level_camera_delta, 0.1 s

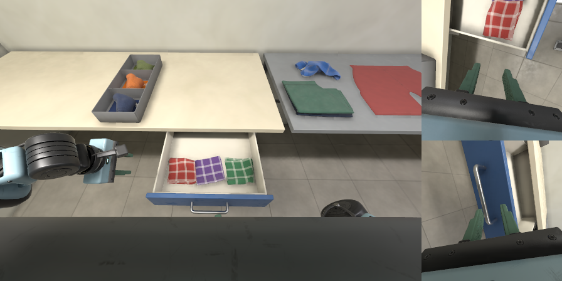R 26 593 84, -29 48 83, 1 -87 50, 32. L -270 445 232, 15 91 40, 1 40 -92, 43. Base. Head 0 54. Camera 1353, 0 81 59, 100 0 0

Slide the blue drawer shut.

R491522497513498501500 L483500499503499501500
